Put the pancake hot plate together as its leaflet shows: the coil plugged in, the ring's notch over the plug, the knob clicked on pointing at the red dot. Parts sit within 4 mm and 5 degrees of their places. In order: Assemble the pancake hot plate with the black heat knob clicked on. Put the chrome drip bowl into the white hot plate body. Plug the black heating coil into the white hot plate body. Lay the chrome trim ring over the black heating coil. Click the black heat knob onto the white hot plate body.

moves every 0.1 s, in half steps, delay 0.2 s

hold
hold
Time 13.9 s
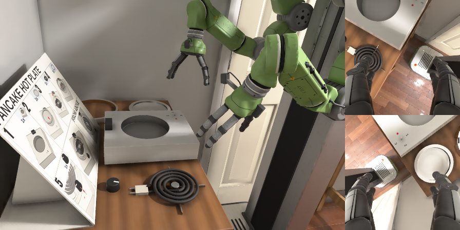C527 R522575481495597478407504536126t518426647i518574647m482574647r482426647e594546505 L543583399475593528574500567126t518574647i518426647m482426647r482574647e620558414

Le496508498
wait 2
R503498500 L503498500
hold
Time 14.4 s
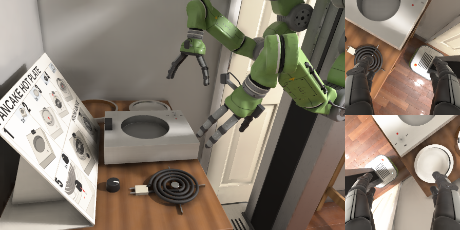C527 R522575481495597478407504536126t518426647i518574647m482574647r482426647e594546505 L542583399475593528574500567126t518574647i518426647m482426647r482574647e619559414

hold
hold
B496504501
B489513503
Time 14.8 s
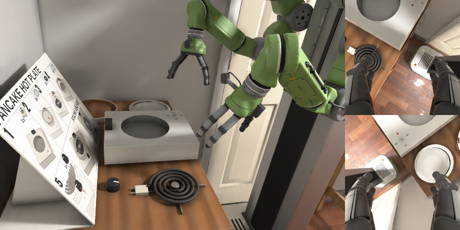C527 R522575481495597478407504536126t518426647i518574647m482574647r482426647e594546505 L543583399475593528574500567126t518574647i518426647m482426647r482574647e619559414

B483521505
B483520505
B490512503
hold
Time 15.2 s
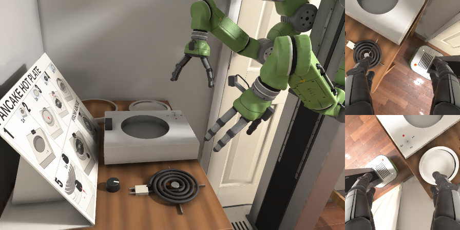C527 R528575476496597477406504535126t518426647i518574647m482574647r482426647e599546501 L549583394475593527574500568126t518574647i518426647m482426647r482574647e625559410

hold
hold
hold
hold
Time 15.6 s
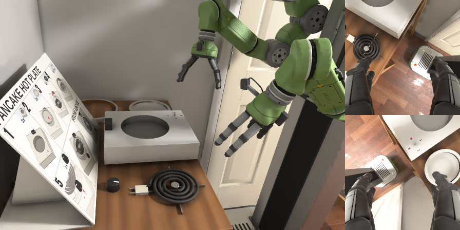C527 R531575474495597478406503534126t518426647i518574647m482574647r482426647e602546499 L552583391474593528573500568126t518574647i518426647m482426647r482574647e628559407

hold
hold
hold
hold
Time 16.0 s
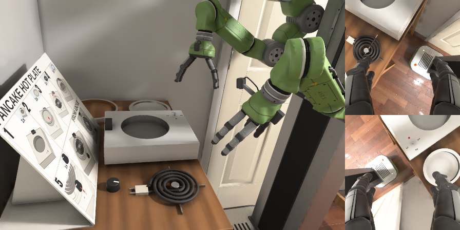C527 R530575474495597478406504534126t518426647i518574647m482574647r482426647e602546499 L552583391474593528573500568126t518574647i518426647m482426647r482574647e628559408

R488504491t500502500i500499500m500499500r500501500 L491500502497508502500
R480506477t500507500i500493500m500493500r500507500 L488502497492518506500
R471510459501500504500t500512500i500488500m500488500r500512500 L481502492484530509500
R463512445503500510500t500511500i500489500m500489500r500511500 L476502488480542513500
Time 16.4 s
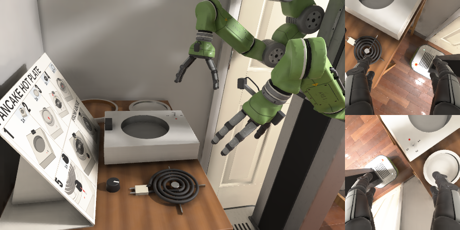C527 R529576472496597478406504534126t518428647i518573647m482573647r482427647e601547499 L551583391474593527576502565126t518574647i518426647m482426647r482574647e628559407

R458514439505500516500t500509499i500490499m500490499r500510499 L469504483475552517500
R455516441508498524500t500506500i500489500m500489500r500511500 L465506484471558517500
R455518454510494530500t500504500i500489500m500489500r500511500 L463504485469558516500
R457518470512490536500t500505500i500488500m500488500r500512500e496542495 L463504485471558515500e491498494
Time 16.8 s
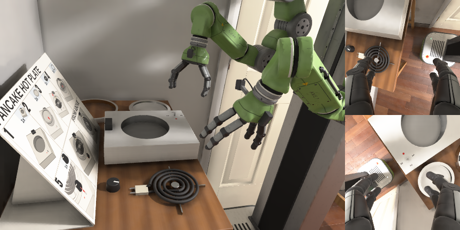C527 R520579460487597481406494534101t518441647i518558647m482558647r482442647e593553497 L545584388473594521592519533126t518574647i518426647m482426647r482574647e625560405

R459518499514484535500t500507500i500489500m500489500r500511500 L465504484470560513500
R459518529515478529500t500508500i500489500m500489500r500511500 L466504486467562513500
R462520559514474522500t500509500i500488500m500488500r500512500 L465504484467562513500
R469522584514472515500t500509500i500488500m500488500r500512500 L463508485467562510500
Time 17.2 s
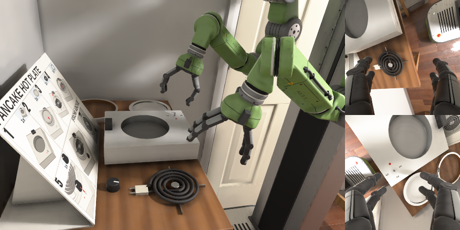C527 R509583457466593489408469523080t518448647i518544647m482544647r482456647e590560496 L536586384471595511594531483126t518574647i518426647m482426647r482574647e620559403

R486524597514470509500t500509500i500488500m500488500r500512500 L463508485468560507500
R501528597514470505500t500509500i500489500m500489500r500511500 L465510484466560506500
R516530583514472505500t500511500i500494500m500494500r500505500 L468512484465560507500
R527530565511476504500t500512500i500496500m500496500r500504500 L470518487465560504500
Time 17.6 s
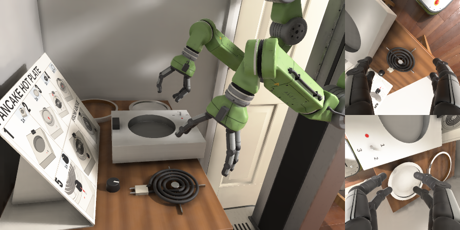C527 R504589475460591490409459498055t518460647i518531647m482531647r482469647e596562498 L528588380468595502572526435126t518574647i518426647m482426647r482574647e615559401

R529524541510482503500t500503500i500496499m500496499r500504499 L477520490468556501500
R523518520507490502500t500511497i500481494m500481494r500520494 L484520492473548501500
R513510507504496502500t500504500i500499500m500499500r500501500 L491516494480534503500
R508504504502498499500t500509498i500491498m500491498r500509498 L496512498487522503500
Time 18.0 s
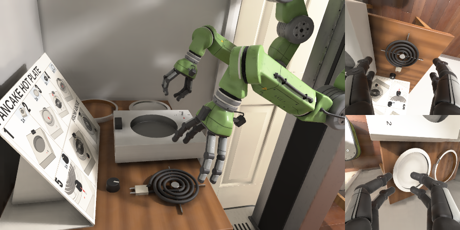C527 R508594487459591489412458480038t518470647i518524646m482524646r482476646e606563499 L521592377466594494536507407126t518574647i518426647m482426647r482574647e612559400

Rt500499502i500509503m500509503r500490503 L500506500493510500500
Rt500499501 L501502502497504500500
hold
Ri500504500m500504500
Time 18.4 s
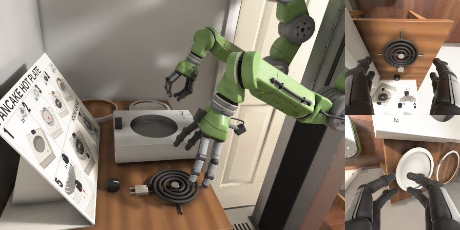C527 R509596488460591490412458478026t518477646i518519646m482519646r482481646e608562498 L520594376465593490521498402126t518574647i518426647m482426647r482574647e613560401

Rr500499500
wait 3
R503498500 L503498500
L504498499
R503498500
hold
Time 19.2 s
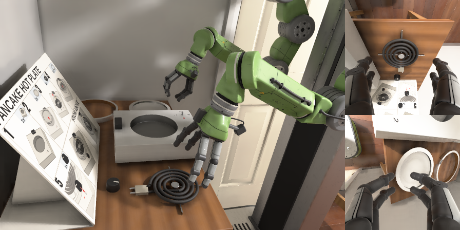C527 R509595488460591490412458479033t518475647i518525646m482525646r482475647e608562498 L520594376465593491521498402126t518574647i518426647m482426647r482574647e613560401

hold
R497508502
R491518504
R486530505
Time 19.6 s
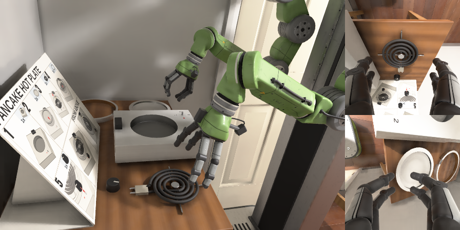C527 R509595488459591490412458479033t518475647i518525646m482525646r482475647e608562499 L520594376464593491521498402126t518574647i518426647m482426647r482574647e614560401

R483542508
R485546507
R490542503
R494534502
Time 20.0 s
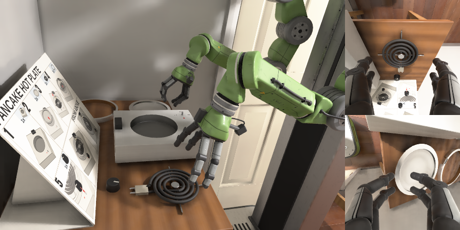C527 R506603489460591490412459478033t518475647i518525646m482525646r482475647e606564498 L520594376464593491521498402126t518574647i518426647m482426647r482574647e614560401

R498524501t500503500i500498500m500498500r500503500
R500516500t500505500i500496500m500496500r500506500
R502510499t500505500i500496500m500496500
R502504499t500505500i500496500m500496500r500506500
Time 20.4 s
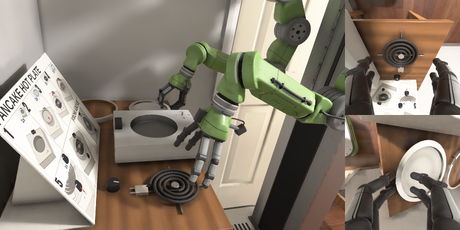C527 R504610489460591490412458479031t518477647i518524646m482524646r482476647e606565498 L520594376465593491521498402126t518574647i518426647m482426647r482574647e614560401

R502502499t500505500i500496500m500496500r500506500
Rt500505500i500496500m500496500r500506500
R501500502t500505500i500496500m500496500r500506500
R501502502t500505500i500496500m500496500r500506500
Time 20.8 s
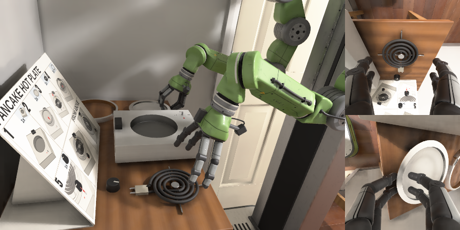C527 R504612489460591490412458479020t518484647i518519646m482519646r482484647e606565498 L520594376465593491521498402126t518574647i518426647m482426647r482574647e614560401

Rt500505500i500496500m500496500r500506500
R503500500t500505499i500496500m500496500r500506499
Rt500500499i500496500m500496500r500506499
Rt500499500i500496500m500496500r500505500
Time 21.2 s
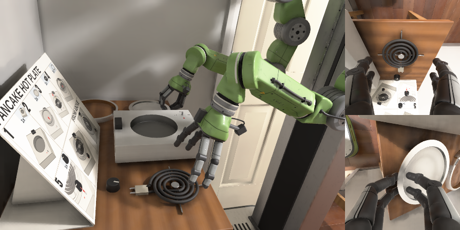C527 R504612489460591490412458479009t518489647i518515646m482515646r482490647e606565498 L520594376465593491521498402126t518574647i518426647m482426647r482574647e614560401

Ri500496500m500496500
Rt500497500i500502500m500502500r500492500 L500500500
Rt500491500i500509500m500508500r500484499 L493508500502500493500
Rt500486500i500516500m500516499r500478498 L486518501505500484500
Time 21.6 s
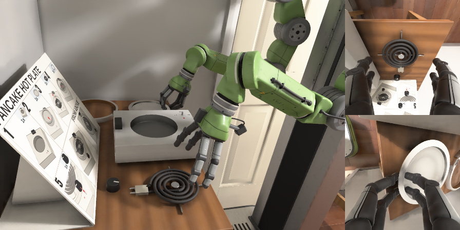C527 R504612489460591490412458479006t518489647i518511647m482512647r482493648e606565498 L520594376465593491521498402126t518574647i518426647m482426647r482574647e614560401

R500498500t500489500i500512500m500512500r500486500 L473534501507500472500
R500494500m500506500r500494500 L463548501509500463500
R500488500t500496500i500502500 L466552498509500463500
R502478499500504500500 L474552499507500470500
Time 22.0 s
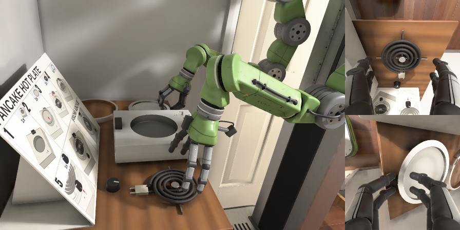C527 R504612489459591490412458479031t518477646i518524647m482525646r482475646e606565498 L516601376480598495521499402126t518574647i518426647m482426647r482574647e604558398

R508462494500512500500t500500501 L488544501505498481500
R516448485500522500500t500501500 L500534500501500492500t500497500i500503500m500503500r500497500
R520442477501532502500 L504520499t500492500i500509500m500509500r500491500
R524448472500538500500 L503512500500500500500t500488500i500512500m500512500r500488500
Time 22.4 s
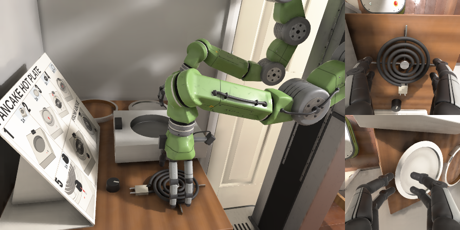C527 R505606488459591492410458484035t518474647i518525647m482525647r482475646e606565498 L512612376500600500522500402126t518574647i518426647m482426647r482574647e587555394

R519462475500532500500 Lt500489500i500511500m500511500r500489500
R513478480500522500500 Lt500495503i500509503m500508503r500493503
R507490490500512500500 Lt500481505i500532505m500531505r500471505
R505496496 Lt500465504i500553500m500553500r500450500
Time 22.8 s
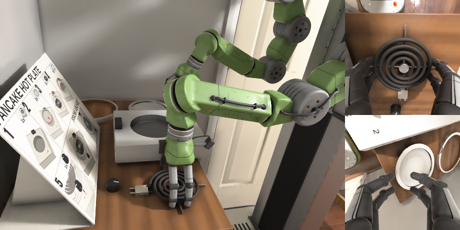C527 R509596483458591503410458506034t518475646i518525647m482525647r482475646e606563501 L512614376501600500521499402117t519567646i518434646m482434646r482565646e586555394

Lt500460502i500558497m500557497r500444497
Li500556497
hold
Lr500445496
R500500500
R498508504500498500500
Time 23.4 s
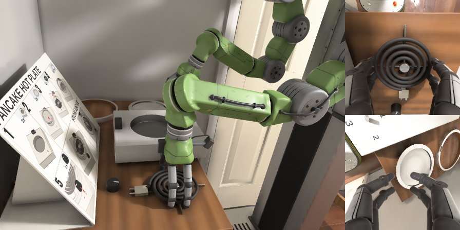C527 R510595482458591505410458509034t518475646i518525647m482525647r482475646e606563501 L512614376501600499521499402114t519567648i518436648m482437648r482563648e586555394

R493516508500494500500
R487530513500488500500
R484542515500484500500
R486546511498486501500
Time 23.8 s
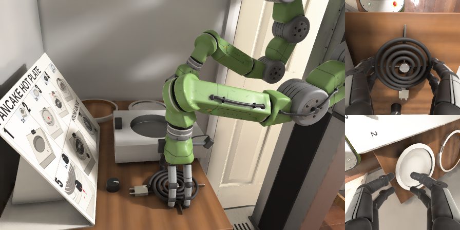C527 R508598483458591503409458506034t518475646i518525647m482525647r482475646e606564501 L512614376501600499521499402114t519567648i518436648m482437648r482563648e586555394

R489544509498490501500
R494536505500494500500
R498526501t500502500i500497500m500497500r500502500
R500516500t500504500i500495500m500495500r500504500
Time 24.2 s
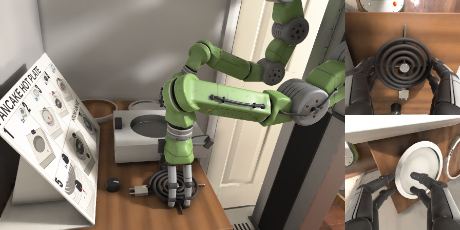C527 R505608485458591499409458498034t518475646i518525647m482525647r482475646e606565500 L512614376501600499521499402114t519567648i518436648m482437648r482563648e586555394

R500510500t500504500m500495500r500504500
Rt500504500i500495500m500495500r500504500
R502502499t500504500i500495500m500495500r500504500
Rt500504500i500495500m500495500r500504500
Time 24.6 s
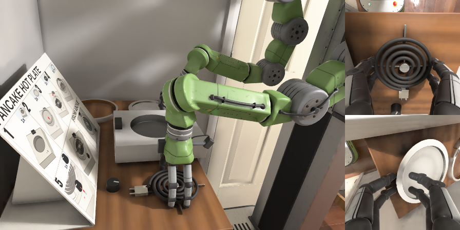C527 R504612485458591499409458498026t518479646i518521647m482520647r482478646e606566500 L512614376501600499521499402114t519567648i518436648m482437648r482563648e586555394

R503500500t500504500i500495500m500495500r500504500
R503500500t500504500i500495500m500495500r500504500
R503502500t500504500i500495500m500495500r500504500 Lt498460501i501556496m501555496r501445496
Rt500504500i500495500m500495500r500504500
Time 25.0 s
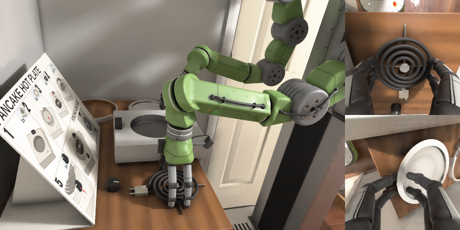C527 R504612485458591499409458498015t518484646i518515647m482515647r482483646e606566500 L512614376501600499521499402114t519567648i518436648m482437648r482563648e586555394

Rt500504500i500495500m500495500r500504500 Li501556496m501555496r501445496
Rt500504500i500495500m500500499r500504500 Li501556496m501555496r501445496
Rt500499500i500495500m500500499r500505500 Li501556496m501555496r501445496
Ri500498500r500505500 Li501556496m501555496r501445496
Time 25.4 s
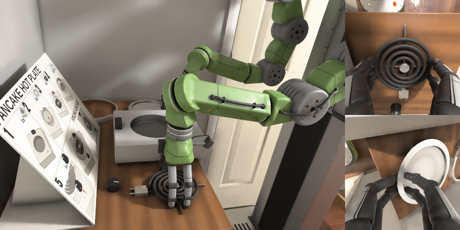C527 R505612485458591499409458498005t518488647i518510647m482511647r482487646e606566500 L512614376501600499521499402114t519567648i518436648m482437648r482563648e586555394

Ri500500499r500505500 Li501556496m501555496r501445496
R502498499r500505500 Li501556496m501555496r501445496
R502490499500498500500t500506498i500490496m500492497r500508497 Li501556496m501555496r501445496
R502476499t500518492i500473486m500475487r500524486 Li501556496m501555496r501445496
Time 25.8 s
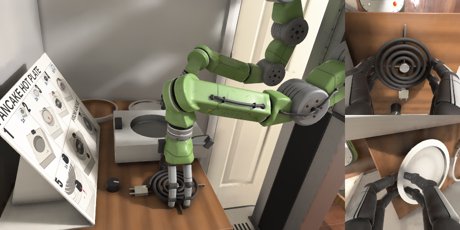C527 R505612485458591499409458498005t518487647i518509647m482512646r482492647e606566500 L512614376501600499521499402114t519567648i518436648m482437648r482563648e586555394

R502454496500496503500t500528484i500460472m500461474r500537472 Li501556496m501555496r501445496
R503434490500492503500t500529481i500458467m500459469r500541467 Li501556496m501555496r501445496
R504416479500488503500m500460471 Li502556496m502555496r502445496
R504406466500486503500t500526483r500538471 Li502556496m502555496r502445496
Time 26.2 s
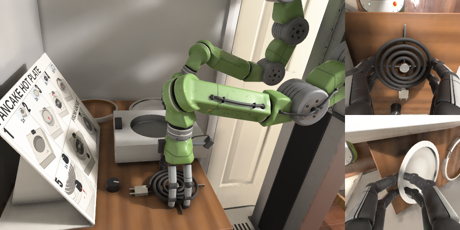C527 R505605485457590497410457495000t518492645i518505646m482509645r482495645e606565500 L512614376501600499521499402114t519567648i518436648m482437648r482563648e586555394

R507414447500486503500t500525484r500537472 Li502557496m502555496r502446496
R511430426500484503500m500460470 Li502557496m502555496r502446496
R512452407498482504500 Li502557496m502555496r502446496
R514472396498482504500 Li502557496m502555496r502446496
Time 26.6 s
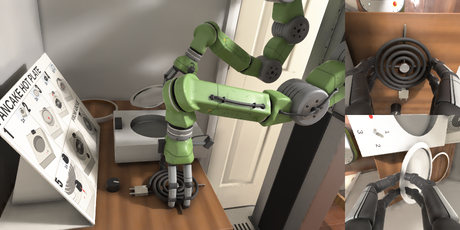C527 R506587475456589493412455486000t518493644i518505645m482508645r482496644e602563500 L512614376501600499521499402114t519567648i518436648m482437648r482563648e586555394

R516490389498482504500 Li502557496m502555496r502446496
R516502389498484504500 Li502557496m502555496r502446496
R516510399498484504500 Li502557496m502555496r502446496
R513514415498486504500 Li502557496m502555496r502446496
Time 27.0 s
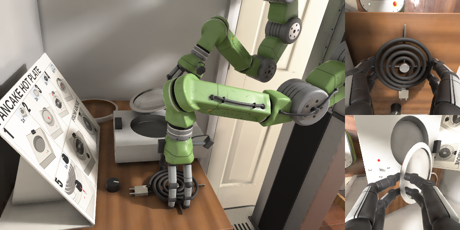C527 R509582452454588487416453475000t518493644i518505645m482508645r482496644e595563499 L512614376501600499521499402114t519567648i518436648m482437648r482563648e586555394

R509514440497490502500 Li502557496m502555496r502446496
R506512462497492502500 Li502557496m502555496r502446496
R504506482 Li502557496m502555496r502446496
R502502493t500523486i500461470m500463473r500534476 Li502557496m502555496r502446496
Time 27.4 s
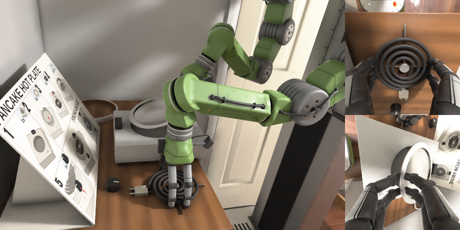C527 R511585436454587482419451468000t518493644i518505645m482508645r482496644e591564495 L512614376501600499521499402114t519567648i518436648m482437648r482563648e586555394

Rt500520488i500464474m500466477r500531480 Li502557496m502555496r502446496
Rt500517491i500468479m500470482r500526485 Li502557496m502555496r502446496
Rm500470481 Li502557496m502555496r502446496
Li502557496m502555496r502446496
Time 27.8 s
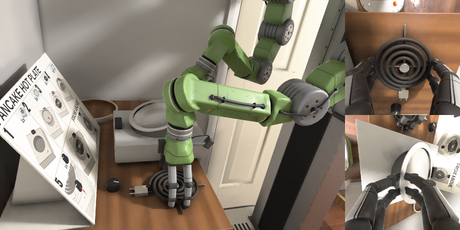C527 R511586434454587481420450468000t519493644i518505646m482508645r482495644e591564495 L512614376501600499521499402114t519567648i518436648m482437648r482563648e586555394

Li502557496m502555496r502446496
R501504502 Li502557496m502555496r502446496
R502514503497500500500 Li502557496m502555496r502446496
R503524508494502499500 Li502557496m502555496r502446496
R503532510493502498500 Li502557496m502555496r502446496
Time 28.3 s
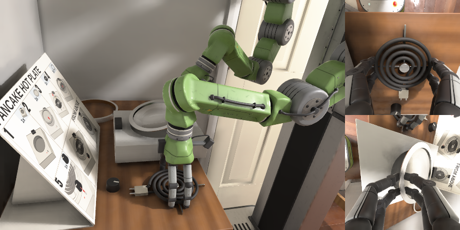C527 R511586434454587481420450468000t519492645i518505646m482508645r482495645e591564495 L512614376501600499521499402114t519567648i518436648m482437648r482563648e586555394

R502532509494502499500 Li502557496m502555496r502446496
R500528507494502499500 Li502557496m502555496r502446496
R502520506i500468478 Li502557496m502555496r502446496
R502512503t500514493i500475485m500477487r500521489 Li502557496m502555496r502446496
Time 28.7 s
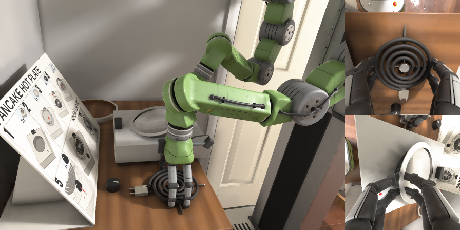C527 R511593436455587478418450471000t519492645i518505646m482508645r482495645e594566497 L512614376501600499521499402114t519567648i518436648m482437648r482563648e586555394

R504504502t500505498i500491496m500491497r500508497 Li502557496m502555496r502446496
R506498501t500500499i500501500m500501500r500500499 Li502557496m502555496r502446496
R506494501t500499500i500501500m500501500r500499500 Li502557496m502555496r502446496
R506494501t500499499i500502499m500502499r500499499 Li502557496m502555496r502446496
